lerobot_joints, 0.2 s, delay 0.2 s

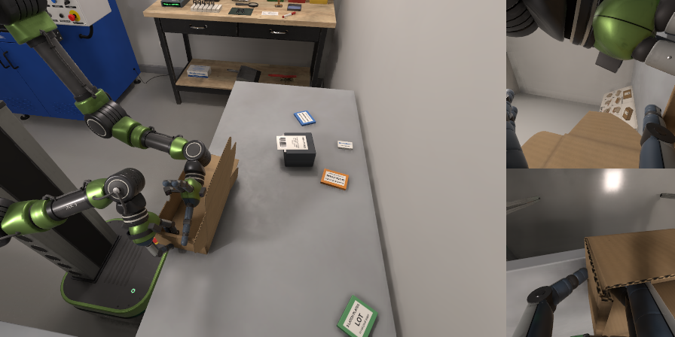R joints -22 -1 107 -37 -99 -68, 502 -117 27, 35 14 -93, -1 99 15, 4, tips 0 -10 143, 12 11 145, -12 10 146. L joints -12 13 76 67 -72 -89, 552 -107 166, 6 -95 31, 12 -30 -95, 126, tips 0 87 140, 12 -101 129, -12 -101 129. Torso joints 682. Base. Camera 803 -412 753, -11 65 -75, 99 17 0
{"right_j1.pos": -22.4, "right_j2.pos": -0.9, "right_j3.pos": 106.5, "right_j4.pos": -36.9, "right_j5.pos": -99.4, "right_j6.pos": -67.8, "right_grip.pos": 3, "right_thumb_x.pos": 0.0, "right_thumb_y.pos": -10.4, "right_thumb_z.pos": 143.0, "right_index_x.pos": 11.5, "right_index_y.pos": 11.1, "right_index_z.pos": 145.2, "right_middle_x.pos": -11.5, "right_middle_y.pos": 10.4, "right_middle_z.pos": 145.5, "left_j1.pos": -11.9, "left_j2.pos": 12.6, "left_j3.pos": 76.5, "left_j4.pos": 67.5, "left_j5.pos": -71.7, "left_j6.pos": -89.1, "left_grip.pos": 100, "left_thumb_x.pos": 0.0, "left_thumb_y.pos": 86.7, "left_thumb_z.pos": 140.2, "left_index_x.pos": 11.5, "left_index_y.pos": -101.2, "left_index_z.pos": 129.3, "left_middle_x.pos": -11.5, "left_middle_y.pos": -101.2, "left_middle_z.pos": 129.3, "t1.pos": 681.5, "forward.pos": 0.0, "left.pos": 0.0, "turn_left.pos": 0.0}

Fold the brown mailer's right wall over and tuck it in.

{"right_j1.pos": -22.3, "right_j2.pos": -0.6, "right_j3.pos": 107.4, "right_j4.pos": -36.9, "right_j5.pos": -100.5, "right_j6.pos": -68.7, "right_grip.pos": 0, "right_thumb_x.pos": 0.0, "right_thumb_y.pos": 10.4, "right_thumb_z.pos": 132.0, "right_index_x.pos": 11.5, "right_index_y.pos": -5.4, "right_index_z.pos": 137.2, "right_middle_x.pos": -11.5, "right_middle_y.pos": -9.5, "right_middle_z.pos": 136.5, "left_j1.pos": -11.8, "left_j2.pos": 12.5, "left_j3.pos": 75.5, "left_j4.pos": 67.1, "left_j5.pos": -71.6, "left_j6.pos": -89.4, "left_grip.pos": 100, "left_thumb_x.pos": 0.0, "left_thumb_y.pos": 109.2, "left_thumb_z.pos": 117.2, "left_index_x.pos": 11.5, "left_index_y.pos": -102.6, "left_index_z.pos": 128.0, "left_middle_x.pos": -11.5, "left_middle_y.pos": -102.6, "left_middle_z.pos": 128.0, "t1.pos": 680.8, "forward.pos": 0.0, "left.pos": -0.1, "turn_left.pos": 0.0}
